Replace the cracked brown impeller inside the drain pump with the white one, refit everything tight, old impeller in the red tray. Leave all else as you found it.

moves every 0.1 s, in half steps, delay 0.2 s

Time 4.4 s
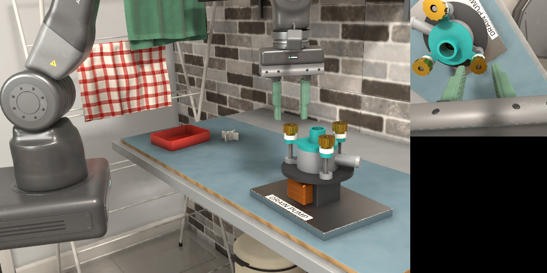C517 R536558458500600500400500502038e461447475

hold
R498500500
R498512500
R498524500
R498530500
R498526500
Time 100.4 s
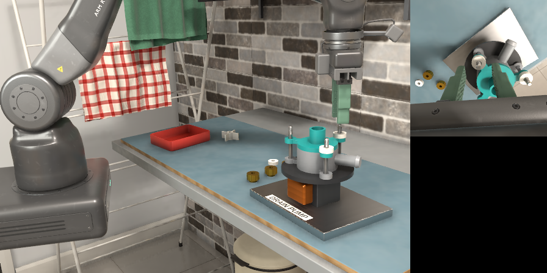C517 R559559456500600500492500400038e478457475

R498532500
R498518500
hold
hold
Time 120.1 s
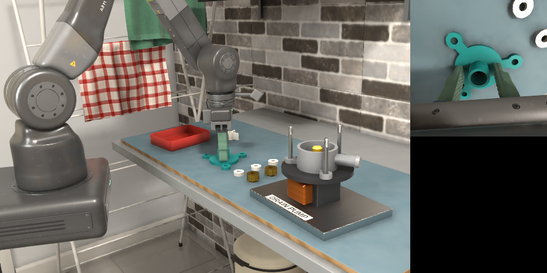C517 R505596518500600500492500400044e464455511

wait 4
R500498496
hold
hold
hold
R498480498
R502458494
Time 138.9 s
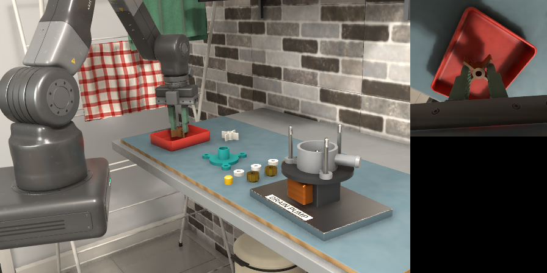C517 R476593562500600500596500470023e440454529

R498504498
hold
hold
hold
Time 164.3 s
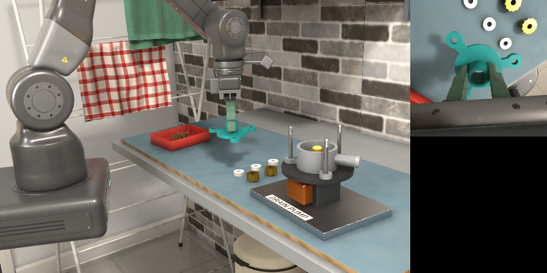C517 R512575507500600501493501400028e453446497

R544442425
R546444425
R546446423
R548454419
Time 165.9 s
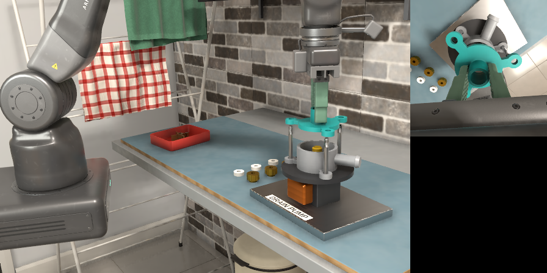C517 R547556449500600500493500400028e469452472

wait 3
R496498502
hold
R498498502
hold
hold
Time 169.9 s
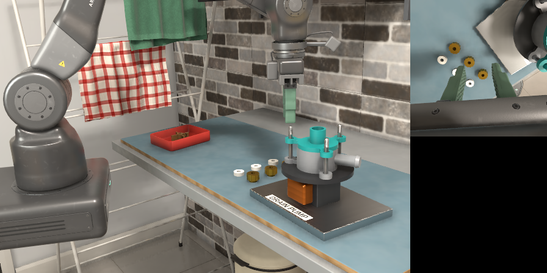C517 R539567486500600500492500400038e467451488

R482568581
R486566562
R491560538
R494544516
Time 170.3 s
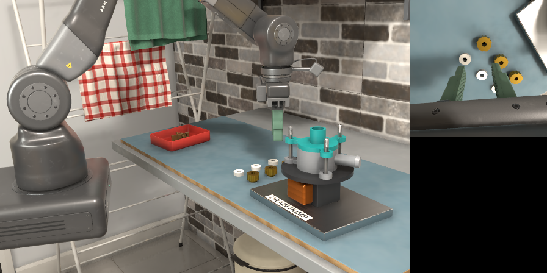C517 R536582504500600500492500400038e472456498

R498524504
R498508498
hold
hold
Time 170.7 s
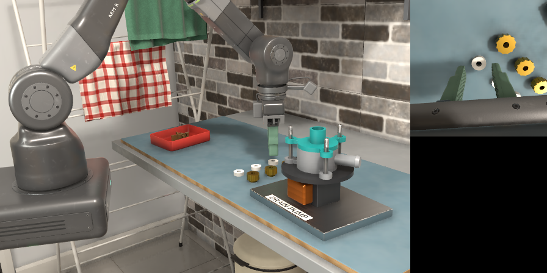C517 R534592509500600500492500400038e477461503

R498498500500498500500
hold
hold
R500500498
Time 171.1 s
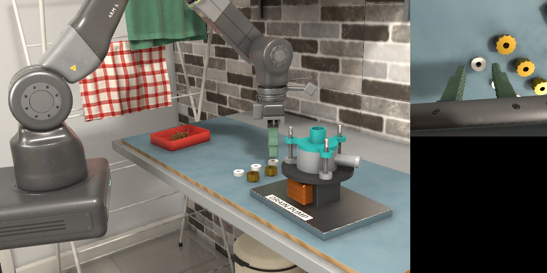C517 R534592509500600500492500400038e477461503

hold
R498506498
R498516500
R498524500
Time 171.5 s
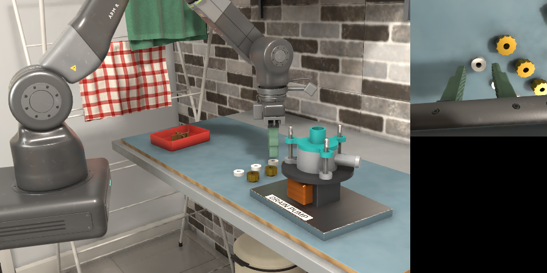C517 R535593509500600500493500400038e477461503

R500528500
R498522498
hold
hold
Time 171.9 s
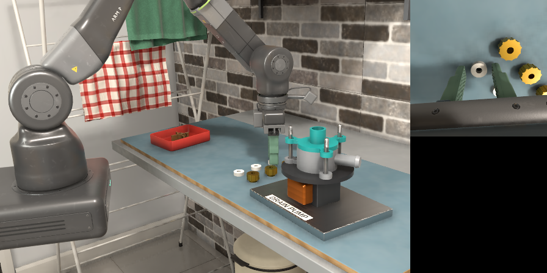C517 R535598509500600500493500400038e480464504

hold
R500500500500500498462
hold
R498498500500500500500
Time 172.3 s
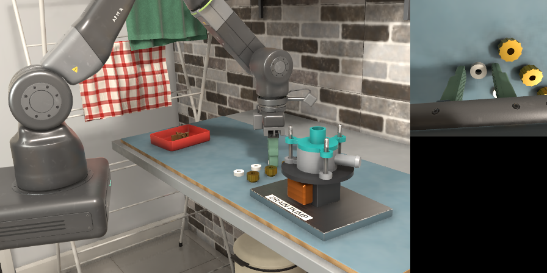C517 R534599509500600500493500400038e481464504

hold
hold
hold
hold
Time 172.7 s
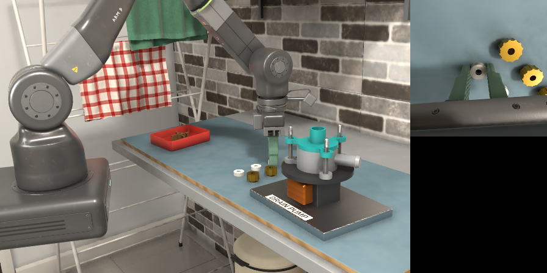C517 R534599509500600500493500400023e481464505

hold
hold
hold
R500500496
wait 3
R498480500
R498460498
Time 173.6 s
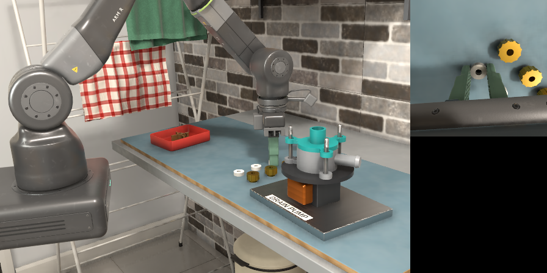C517 R535599509500600500493500400023e481464504

R500434490
R503418478
R509418456
R512428436
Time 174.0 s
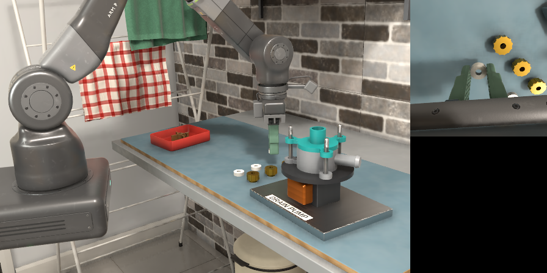C517 R535589508500600500493500400023e476460502

R514434424
R514434422
R514436422
R514436422
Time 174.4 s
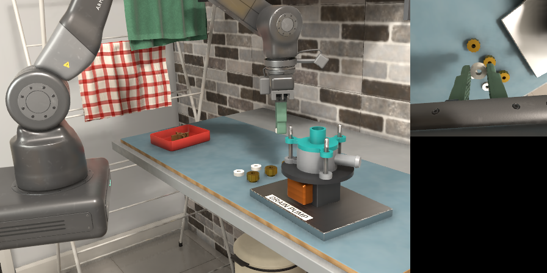C517 R538573494500600500493500400023e469453493

R510440420
R504446416
R492460410
R480476411
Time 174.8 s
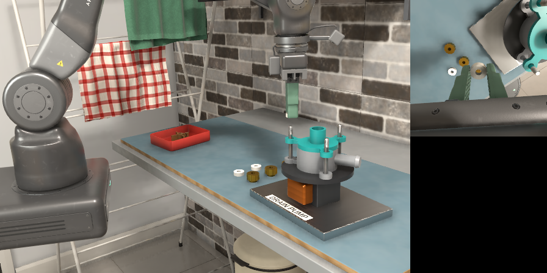C517 R540560477500600500493500400023e465449484

R476496425
R479510447
R487516472
R494514492
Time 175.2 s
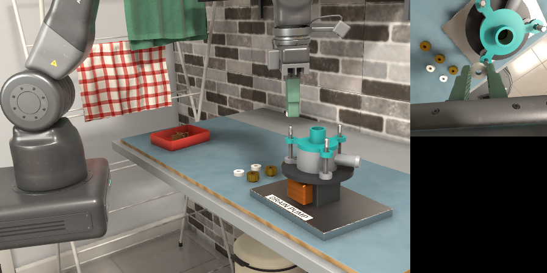C517 R537557460500600501493501400023e461447477

R498508500
hold
hold
hold
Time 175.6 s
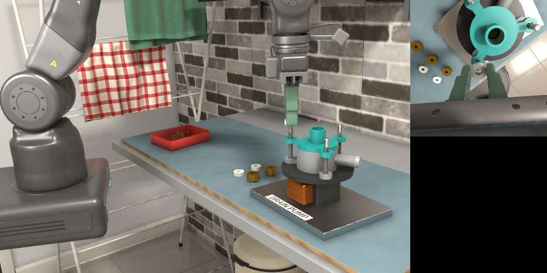C517 R536560457500600500493500400023e462447475

hold
R498498502
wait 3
R496500502
R496504502
R498508502
R498512500
R498516500
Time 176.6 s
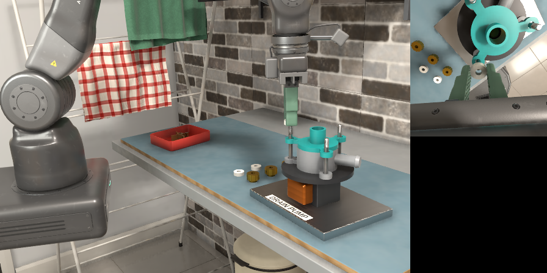C517 R536560458500600500493500400023e462447475

R496520500
R498524500
R498522500
R498512500
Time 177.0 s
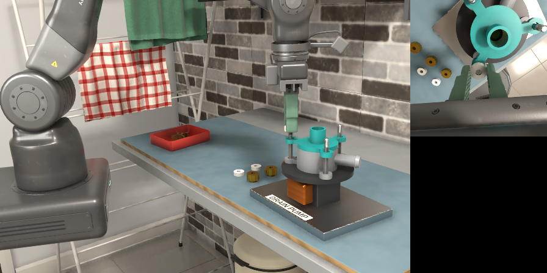C517 R536564458500600500493500400023e464449475

hold
hold
R498498500500500500515
hold
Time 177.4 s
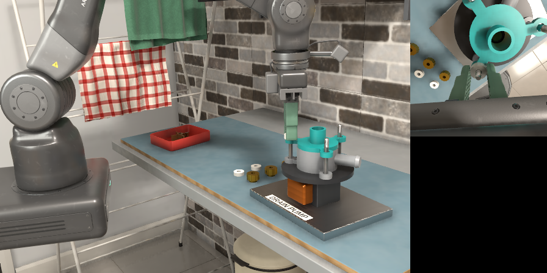C517 R536567458500600500493500400023e466449475

hold
hold
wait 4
R498478502
R498458504
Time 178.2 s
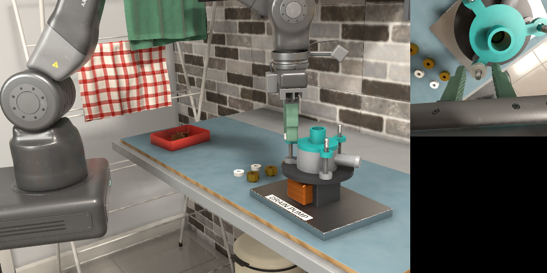C517 R536567458500600500493500400038e466450475

R499448520
R499458542
R498486572
R490518592
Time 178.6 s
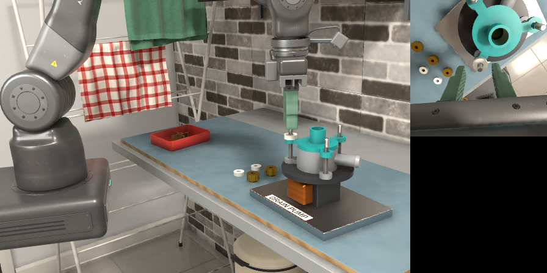C517 R536560459500600500492500400038e462447476

R481546595
R470562585
R466572579
R464572577
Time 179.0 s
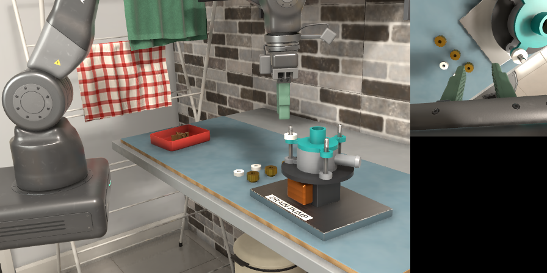C517 R534562477500600500493500400038e461447483

R464574575
R466572571
R473570555
R483562534
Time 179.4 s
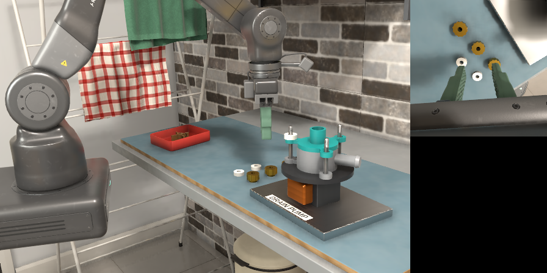C517 R527578493500600500493500400038e465450492

R490544514
R496524504
R498510498
hold
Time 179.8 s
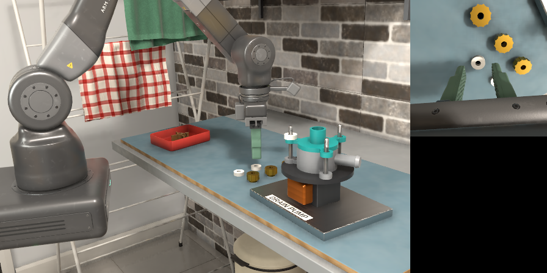C517 R524591502500600500493500400038e471456499

hold
hold
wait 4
R498510500
R498522500
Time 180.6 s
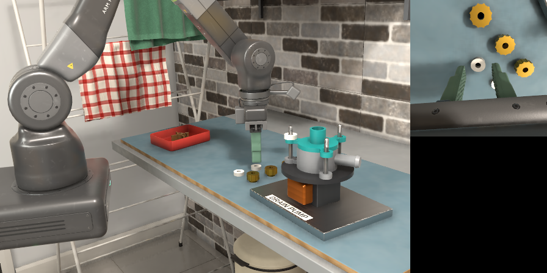C517 R524593502500600500493500400038e472456499

R498528500
R498526500
R498516500
hold
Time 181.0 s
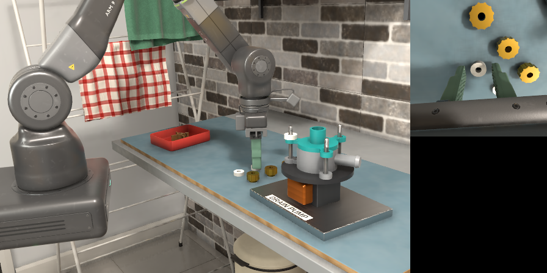C517 R524597502500600500493500400038e475459501

hold
R498498498500500500462
hold
hold
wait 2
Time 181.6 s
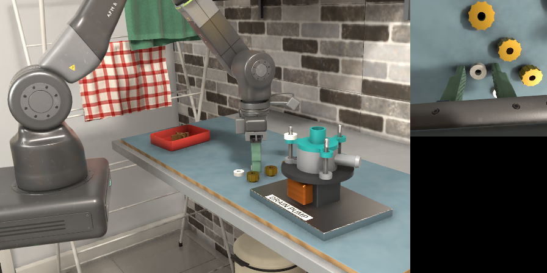C517 R524599502500600500493500400038e477460501

hold
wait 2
R498478500
R500454498
R504428488
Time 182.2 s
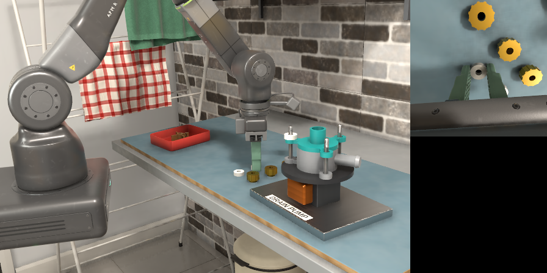C517 R524599502500600500493500400023e477460501

R509412474
R519412453
R528420435
R532426425
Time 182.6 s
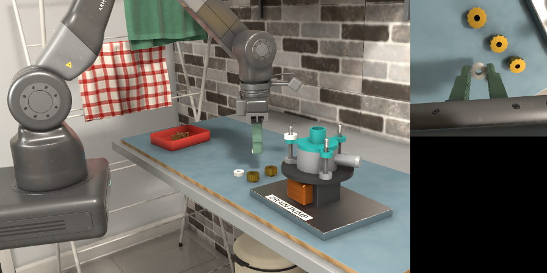C517 R525585499500600500493500400023e468453496

R532426423
R534428423
R538432425
R550444425
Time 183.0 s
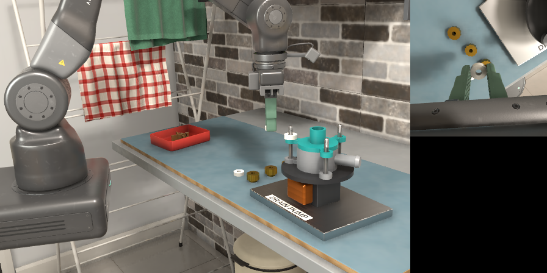C517 R531569485500600500493500400023e462448487

R562460426
R576480430
R582492436
R573504446
